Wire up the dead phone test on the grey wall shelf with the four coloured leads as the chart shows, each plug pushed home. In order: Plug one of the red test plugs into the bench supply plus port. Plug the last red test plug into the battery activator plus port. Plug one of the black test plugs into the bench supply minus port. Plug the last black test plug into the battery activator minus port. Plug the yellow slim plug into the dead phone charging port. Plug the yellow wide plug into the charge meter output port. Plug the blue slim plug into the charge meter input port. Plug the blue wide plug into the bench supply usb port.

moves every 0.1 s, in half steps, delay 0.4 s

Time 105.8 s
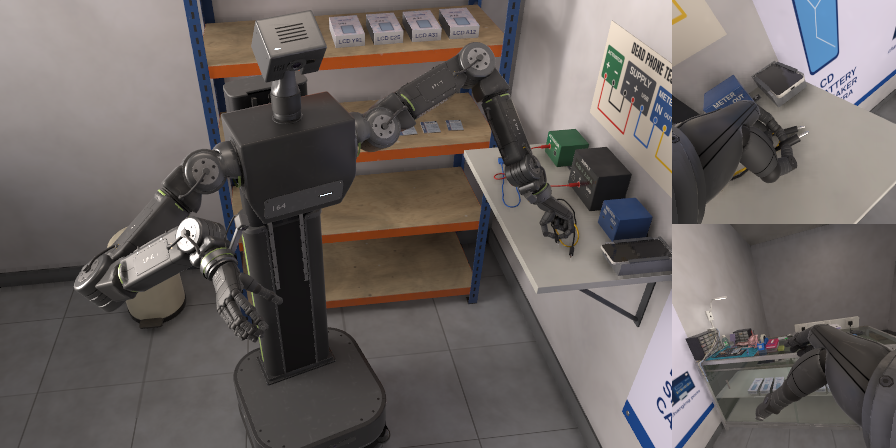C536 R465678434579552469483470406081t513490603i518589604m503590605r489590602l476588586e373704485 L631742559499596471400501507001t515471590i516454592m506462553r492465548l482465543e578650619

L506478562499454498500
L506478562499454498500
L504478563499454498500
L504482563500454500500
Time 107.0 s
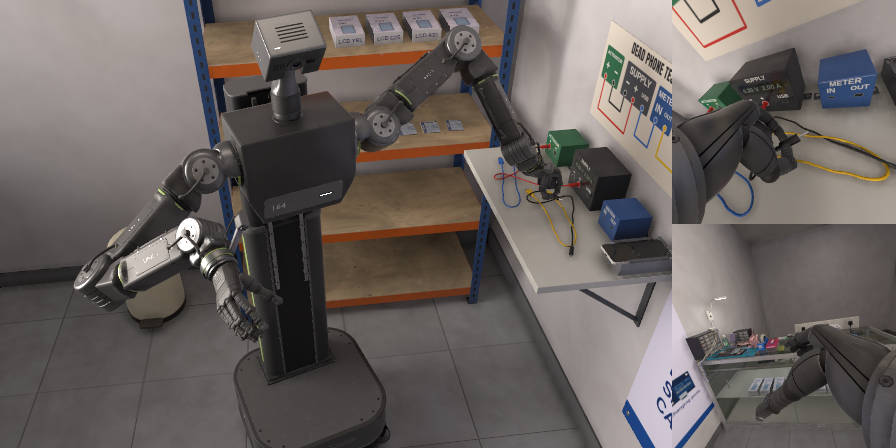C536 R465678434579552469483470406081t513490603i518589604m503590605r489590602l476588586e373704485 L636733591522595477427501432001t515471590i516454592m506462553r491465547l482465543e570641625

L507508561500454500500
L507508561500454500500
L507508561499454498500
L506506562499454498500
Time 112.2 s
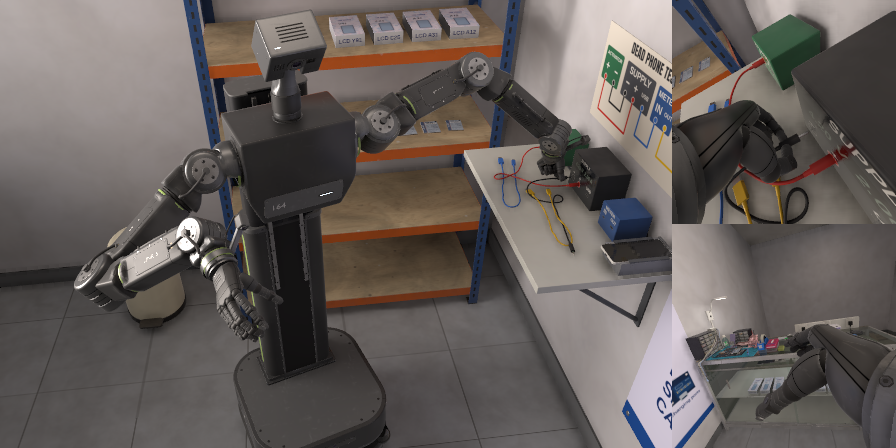C536 R465678434579552469484470406081t513490603i518589604m503590605r489590602l476588586e373704485 L654745628532592479507475403001t515471590i516454592m506462553r491465547l482465543e578657622

L500498500
hold
hold
hold
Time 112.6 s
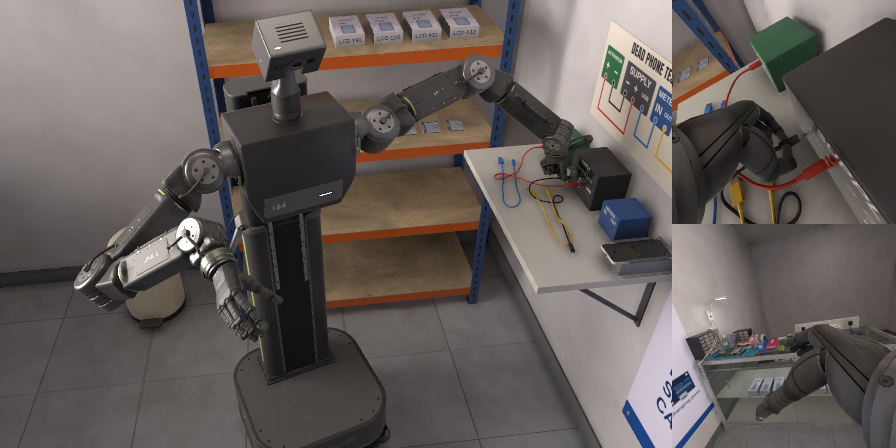C536 R465678434579552469483470406081t513490603i518589604m503590605r489590602l476588586e373704485 L656745628533592479507475403001t514471590i516454592m506462553r491464547l482465543e579659621

Lt503484492i503516489m500500501
L500498500t504477485i505521482
L504498499500496500500t504477484i505522481
L509500498500492500500t505476484
L513500500500488500500m500500499
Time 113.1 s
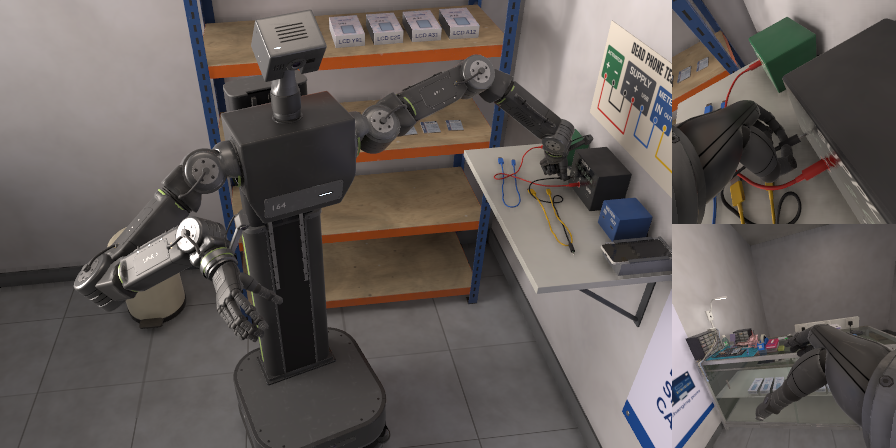C536 R465677434579552469483470406081t513490603i518589604m503590605r489590602l476588586e373704485 L656745628533592479507475403001t514471590i516454592m506462553r491464547l482465543e579659621

L516500500500486500500
L514500499500486500500
L516500500500488500500
L518500501500492500500
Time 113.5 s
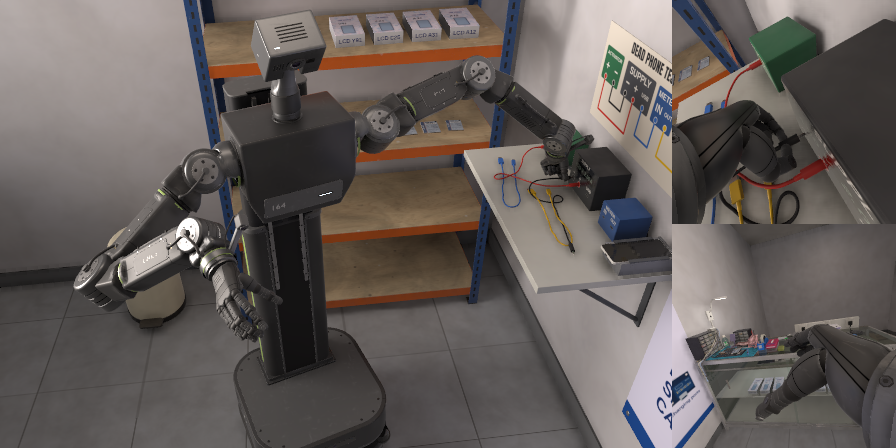C536 R465678434579552469483470406081t513490603i518589604m503590605r489590602l476588586e373704485 L656745628534592480509475403000t514471590i516454592m506462553r491464547l482465543e579659620

L520502502
L512502503500502500500
L501500502499506498500
L497500502499510498500
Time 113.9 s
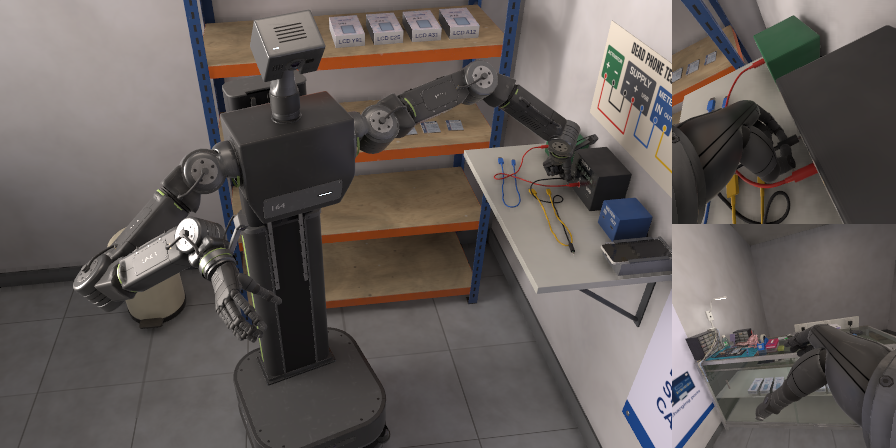C536 R464678434580552469483470406081t513490603i518589604m503590605r489590602l476588586e373704485 L658744628535592482516475404000t513470590i515453592m506462553r491464547l482465543e581662618

L492500503500510500500
hold
hold
L496498501
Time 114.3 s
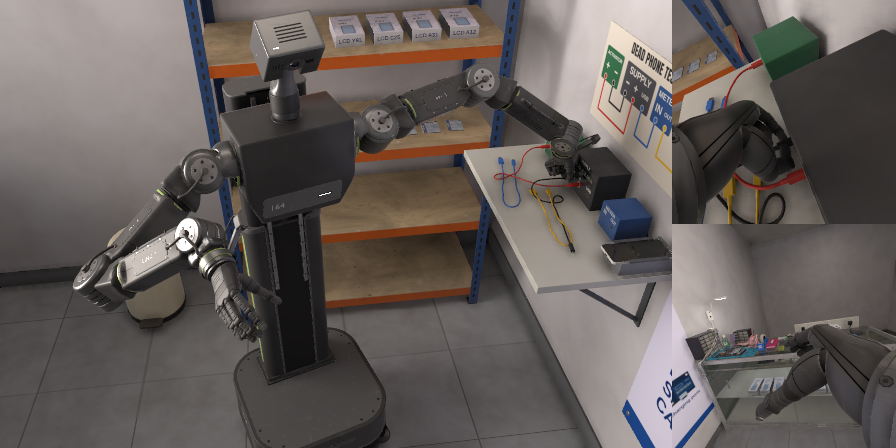C536 R464678434580552469483470406081t513490603i518589604m503590605r489590602l476588586e373704485 L659745628535592482517475404000t513470590i515453592m506462552r491464547l482465543e582663617

hold
hold
hold
hold
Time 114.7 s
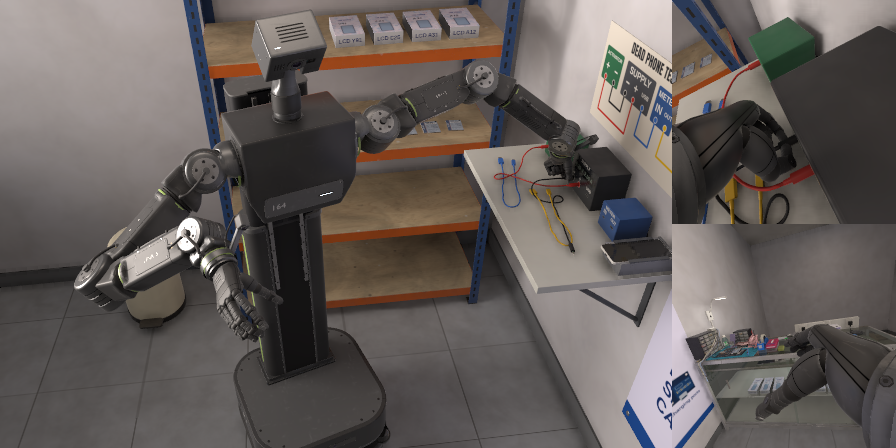C536 R465678434579552469483470406081t513490603i518589604m503590605r489590602l476588586e373704485 L658745628534592481512476404000t515470590i516454592m506462552r491464547l482465543e581661619

Lt502487493i503513492
L498498501t499500500i500501500
Lt500501500i500499500
L497496500t500502500i500498500
L492482499502500499500i500498499
L482466499506500501500t501502500i500498500
L472460500514502502500t500508500i499491499m500501504r500502502l500500502
L465464497522502505500t500506501m500500505r500502503l500501503
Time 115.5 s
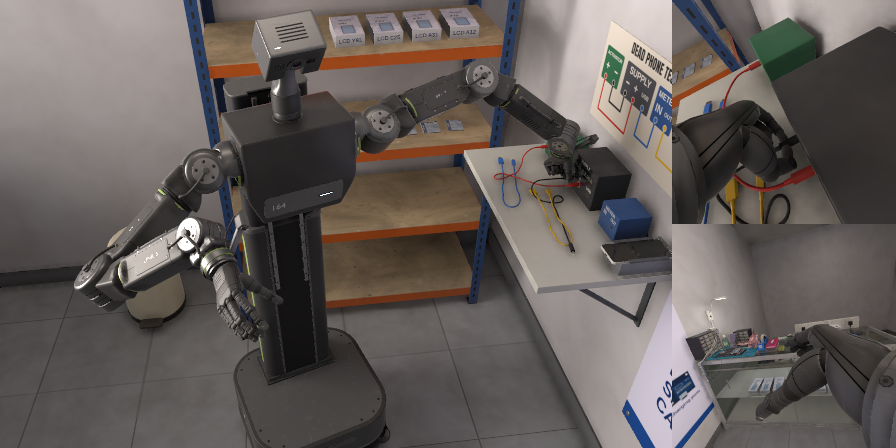C536 R465678434579552469483470406081t513490603i518589604m503590605r489590602l476588586e373704485 L658744628534592481512476404002t514472591i515453592m506462552r491464547l482465543e581661619

L462470497528504506500t499504500m500500505r500502506l501502503
L463474496528504506500m500500505l501501504
L469480497524502504500m500500504l500500503
L478484497518502503500m500501504r500500502
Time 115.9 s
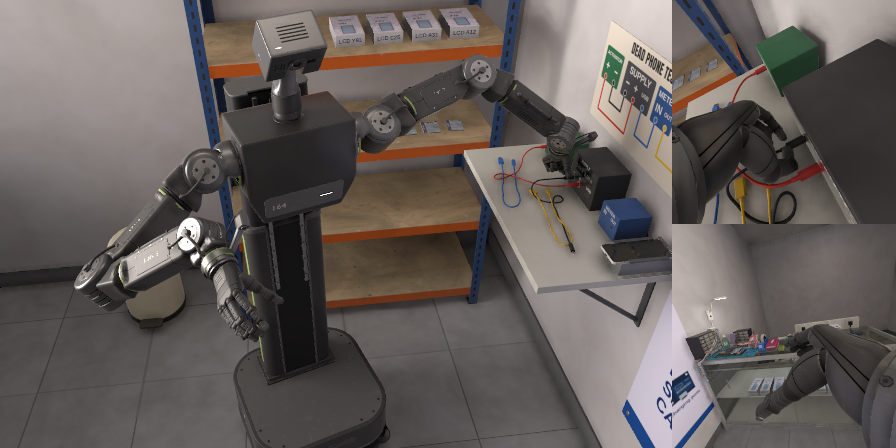C536 R465677434579552469483470406081t513490603i518589604m503590605r489590602l476588586e372704485 L656741628534593484512479403006t515475591i515449592m506462553r491464548l482465543e579658620

L486490501i500501500r500500502l500500501
L493494501l500500501
hold
hold
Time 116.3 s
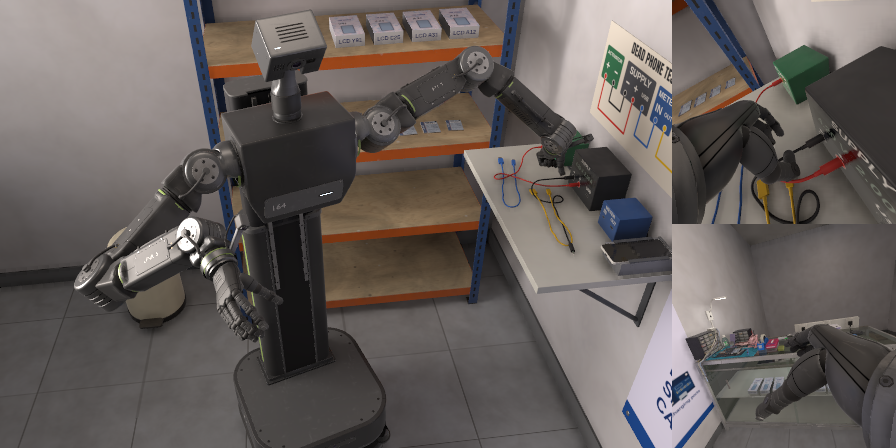C536 R465678434579552469483470406081t513490603i518589604m503590605r489590602l476588586e373704485 L650736628531595499511495401013t514479591i514442591m506463560r491466553l482467548e577653621

L497498492502506496500l501500501
L495496484505512493500
L493492472508522488500
L491488463510528484500
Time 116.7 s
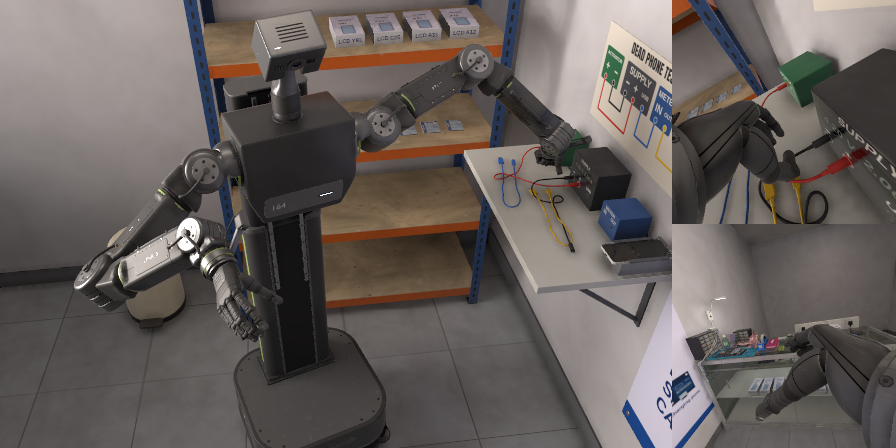C536 R465678434579552469483470406081t513490603i518589604m503590605r489590602l476588586e373704485 L649735628530595503510500401013t514479591i514443591m506464562r491466555l482467549e577652621

L489486455512534480500
L490488449513538477500
L490488449513538477500
L490488449514538479500
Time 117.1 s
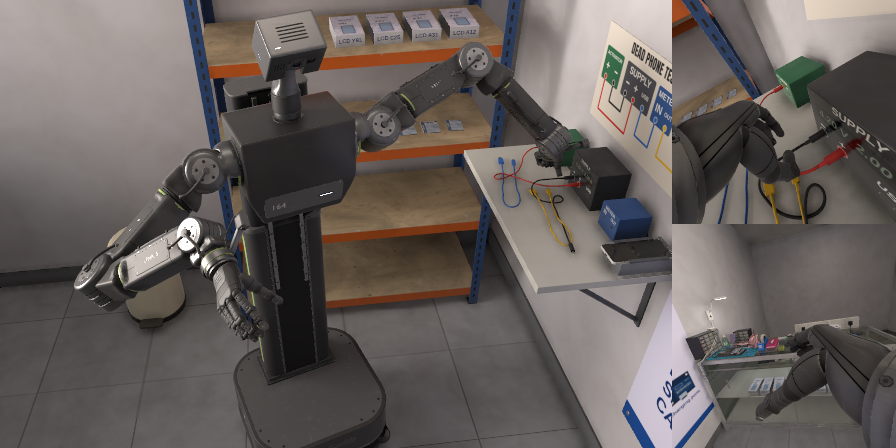C536 R465678434579552469483470406081t513490603i518589604m503590605r489590602l476588586e373704485 L648734625534594503502503400013t514479591i514443591m506464562r491466555l482467550e577651621

L491488451514538479500
L491486451514540479500e495500507
L491486451513540477500e491512517
L491486451513540477500e489522524
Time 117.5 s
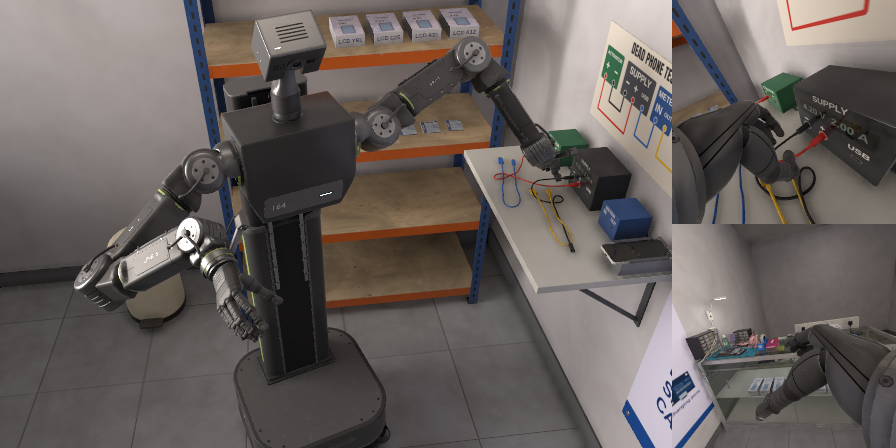C536 R465678434579552469483470406081t513490603i518589604m503590605r489590602l476588586e373704485 L647732616547588502481512403013t514479591i514443591m506464562r491466555l482467550e575647621

L491488451514538479500e492524522
L493490449512540480500e494522518
L493492447512542486500e491518520
L493494449509544493500e488516520
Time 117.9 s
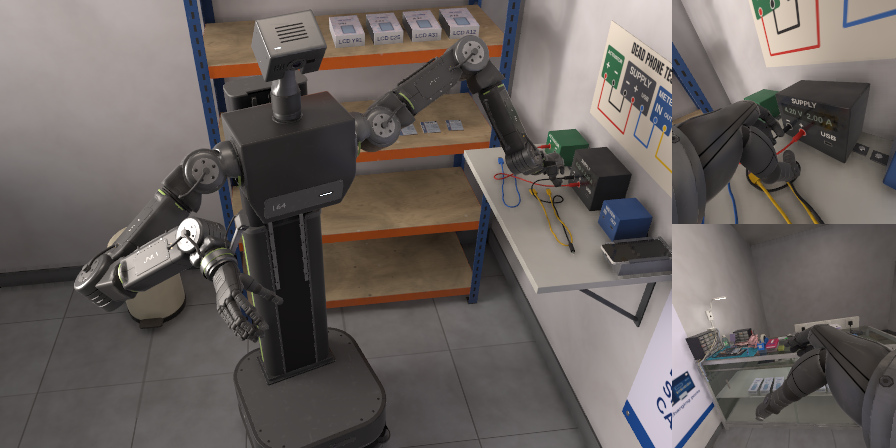C536 R465678434579552469483470406081t513490603i518589604m503590605r489590602l476588586e373704485 L646730607557582497461524411013t514479591i514443591m506464562r491466555l482467550e574647622

L494498451510544503500e483510524
L497502454509542511500e483508521
L498506456508540519500e482510522
L496508457506540523500e484504518
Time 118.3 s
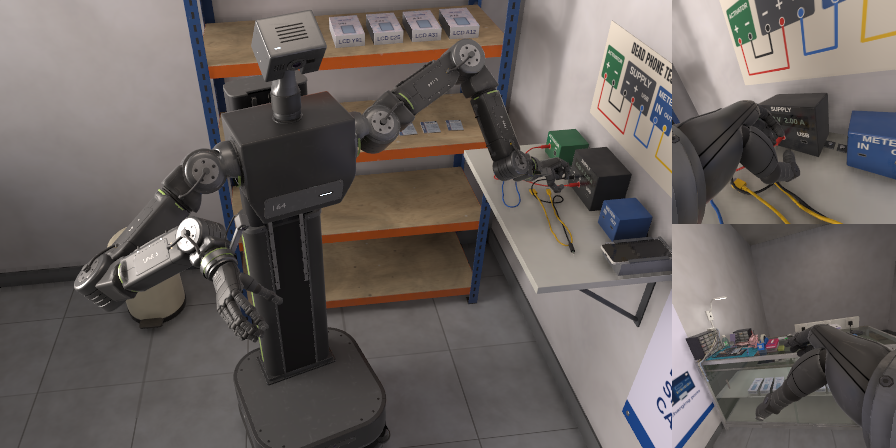C536 R465678434579552469484470406081t513490603i518589604m503590605r489590602l476588586e373704485 L646728597564576488444535425013t514479591i514443591m506464562r491466555l482467550e573650626

L498508458506538526500
L498508458506538526500
L499508460507538528500
L500508459506538526500
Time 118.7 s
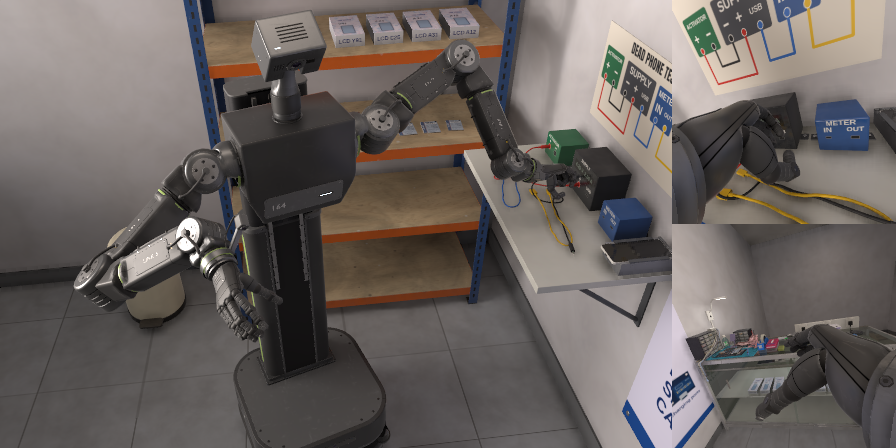C536 R465678434579552469483470406081t513490603i518589604m503590605r489590602l476588586e373704485 L645729589554581478425534443013t514479591i514443591m506464562r491466555l482467550e570652629

L499508457506538526500
L499510457506538526500
L499510457507538528500
L499514454506536526500
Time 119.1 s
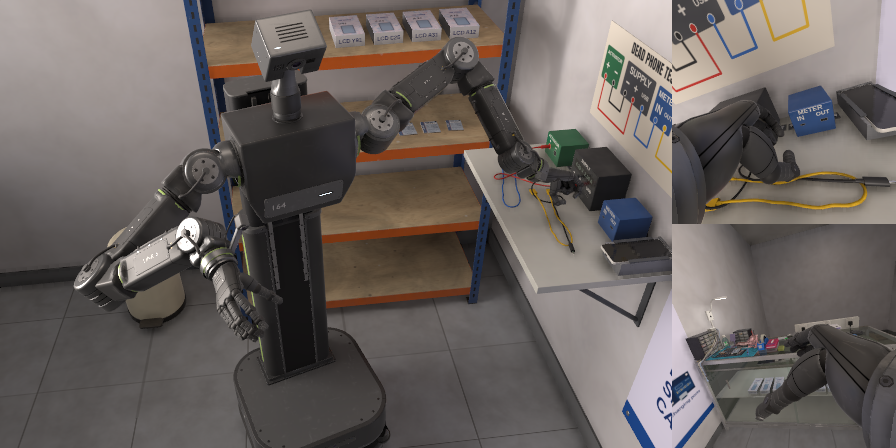C536 R465678434579552469483470406081t513490603i518589604m503590605r489590602l476588586e373704485 L644731581534590471410523464013t514479591i514443591m506464562r491466555l482467550e570651629

L497524448503534520500
L496532444503532513500
L497534454502524506500
L495528465500516503500
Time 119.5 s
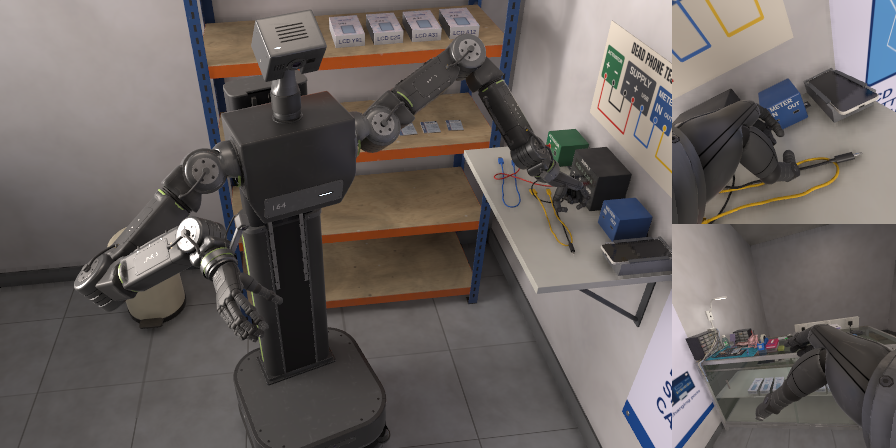C536 R465678434579552469483470406081t513490603i518589604m503590605r489590602l476588586e373704485 L644734574512595470401508486013t514479591i514443591m506464562r491466555l482467550e573647624

L497516480
L498504491500504500500
hold
hold
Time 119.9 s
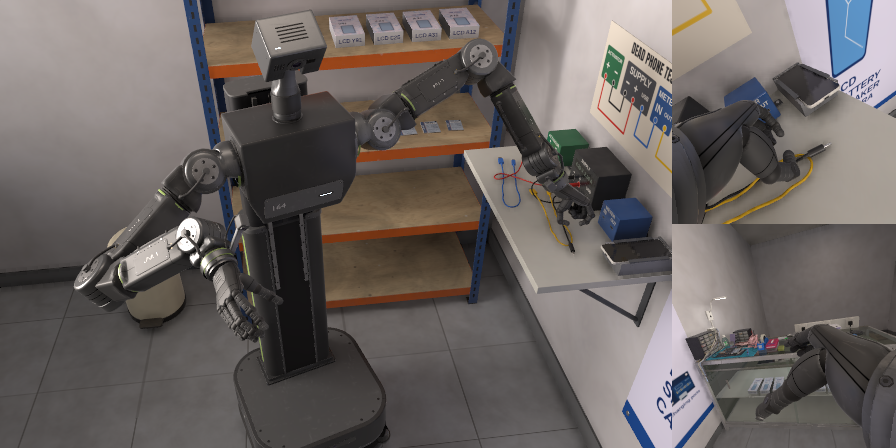C536 R465678434579552469483470406081t513490603i518589604m503590605r489590602l476588586e373704485 L643739565499596471400500503013t514479591i514443591m506464562r491466555l482467550e579646616

hold
L497516492
L495532484
L494544479499502498500
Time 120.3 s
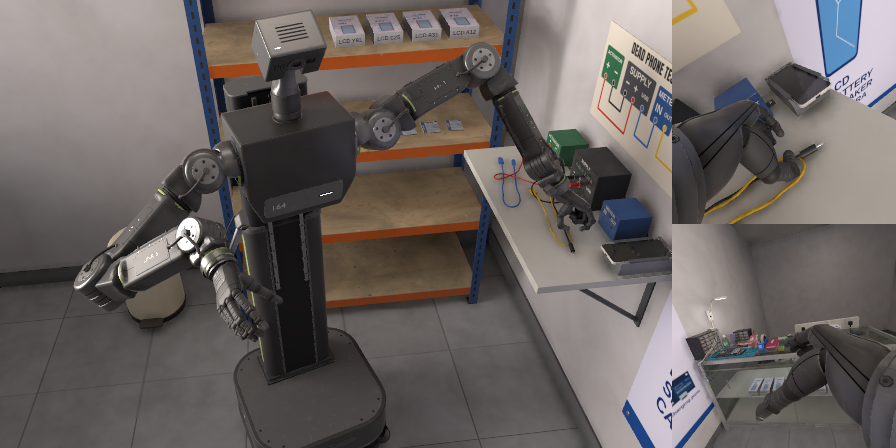C536 R465678434579552469483470406081t513490603i518589604m503590605r489590602l476588586e372704485 L643741563498596471400500506013t514479591i514443591m506464562r491466555l482467550e580648615

L495546481
L497540487
L498532494
hold
L497508500
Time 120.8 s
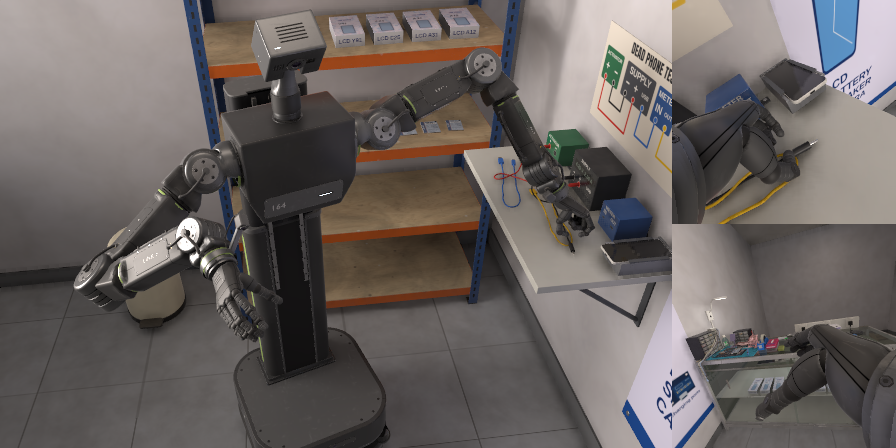C536 R465678434579552469483470406081t513490603i518589604m503590605r489590602l476588586e372704485 L643745560498596471400500507013t514479591i514443591m506464562r491466555l482467550e581653614

hold
hold
hold
hold
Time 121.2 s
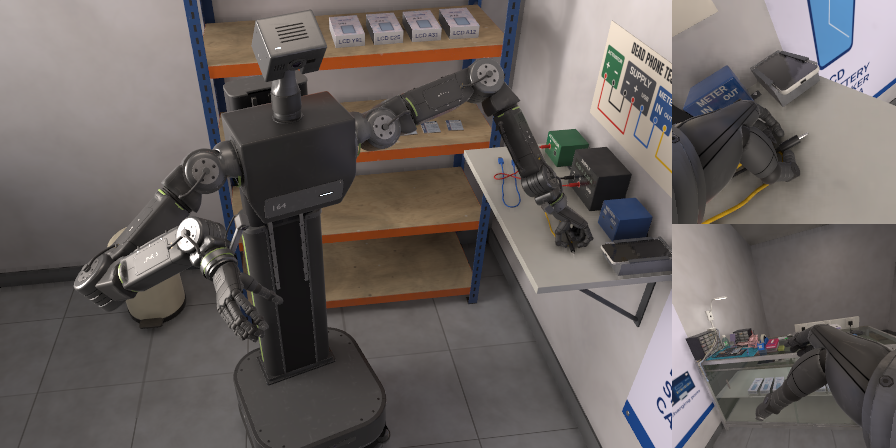C536 R465678434579552469484470406081t513490603i518589604m503590605r489590602l476588586e372704485 L642752559498596470400500507013t514479591i514443591m506464562r491466555l482467550e583658614

Lt500495500i500505500
hold
hold
Li501505500
Li501505500
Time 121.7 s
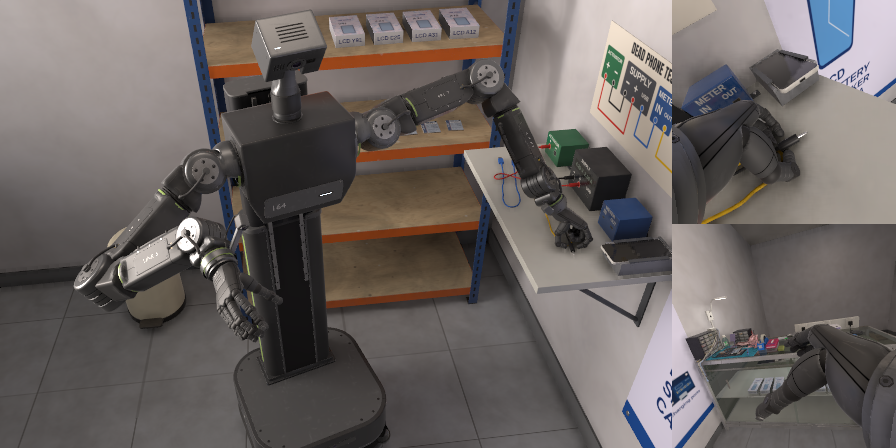C536 R465678434579552469483470406081t513490603i518589604m503590605r489590602l476588586e372704485 L642752558498596470400500507012t514479591i514443591m506464562r491466555l482467550e583659614

Lt501498500
Lt500498500i500505500
Lt501501500i500501500
Lt500499498i500502498
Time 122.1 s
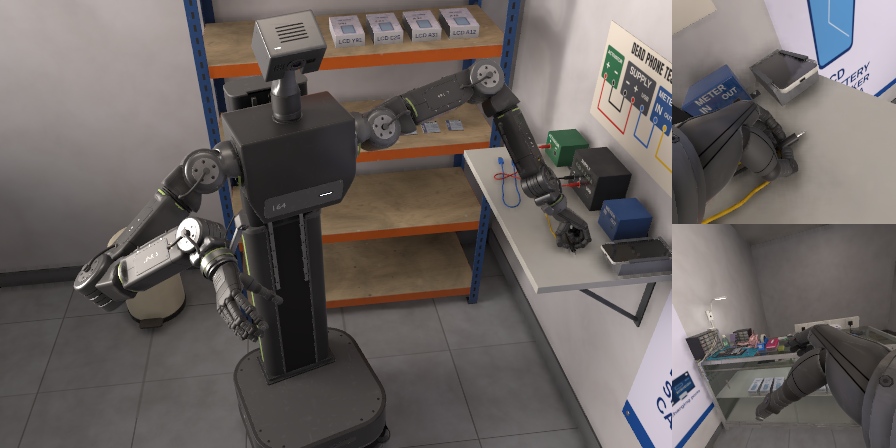C536 R465678434579552469483470406081t513490603i518589604m503590605r489590602l476588586e372704485 L642752558498596470400500507005t514474591i515449592m506464562r491466555l482467550e583659614

Lt501496497i501504497m500500498r500500498l500500498
Lt500494497i501506497m500500497
Li501505498r500500497
Lt500493498i501506498m500500497l501500498
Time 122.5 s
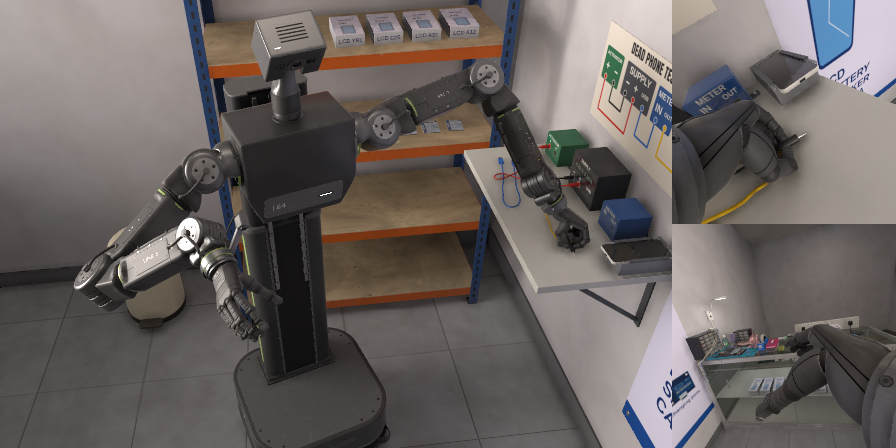C536 R465678434579552469483470406081t513490603i518589604m503590605r489590602l476588586e372704485 L642752558498596470400500507003t514474591i515452592m506464562r491466555l482467550e583659614

Lt501493498m500500497r500500498
Li501506497r500500498l501500498
Lm500500497r500500498l500500498
hold
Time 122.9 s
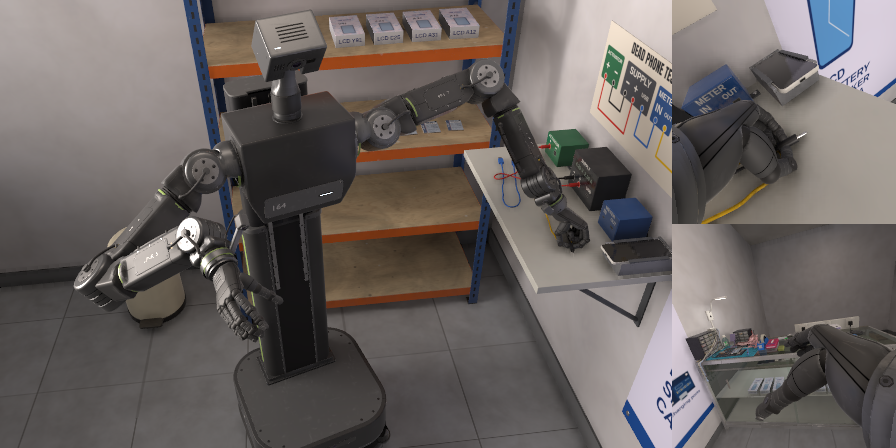C536 R465678434579552469483470406081t513490603i518589604m503590605r489590602l476588586e372704485 L642752558498596470400500507002t514473589i516454591m506464559r491466553l482467548e583659614

Lm500500497r500500498l500500498
L498494501t501492497i501508496r500499498
L497480502t502491496i502509495m500499498l500499498
L498464504500498500500t502490496r500499498
L497450518500492500500i502510494
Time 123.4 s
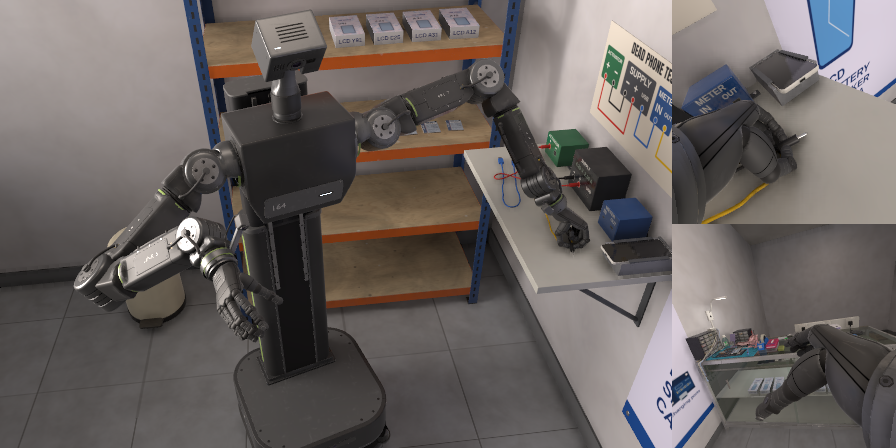C536 R465678434579552469483470406081t513490603i518589604m503590605r489590602l476588586e372704485 L642752558498596470400500507001t514472590i516454591m506464555r492467551l482467545e583659614

L495444532500484500500r500499499l500499499
L493452559500474500500
L493464577499464498500
L491472592497458500500
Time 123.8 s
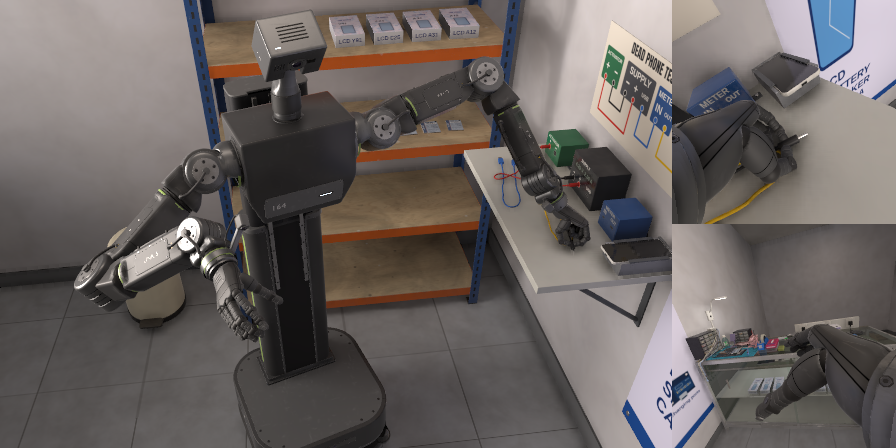C536 R465678434579552469483470406081t513490603i518589604m503590605r489590602l476588586e372704485 L642749559498596471400500507001t514472590i517454592m506463553r492466548l482466544e583657614

L491476594497454500500
L492476596500454500500
L491476594500454500500
L492478596500454500500e473468514
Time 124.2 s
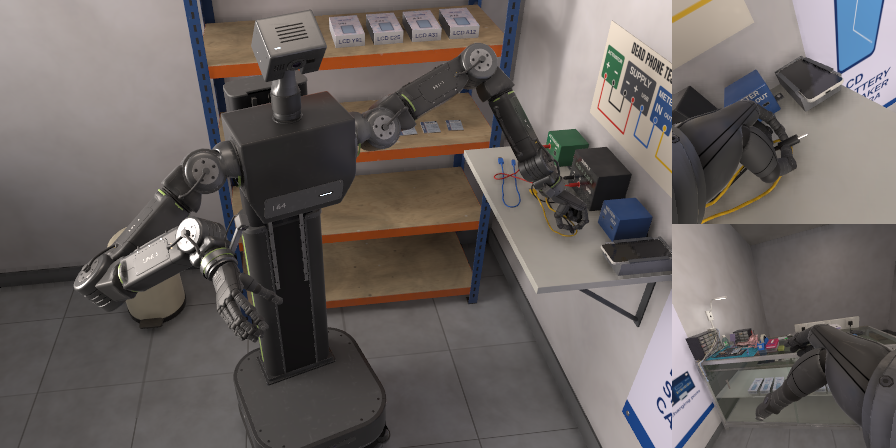C536 R465678434579552469483470406081t513490603i518589604m503590605r489590602l476588586e372704485 L642741567503595470400501493001t514471590i517454591m506463553r492465547l482465543e578649618

L492478596500452500500
L492480596500452500500
L492482596500454500500
L491488594500454500500
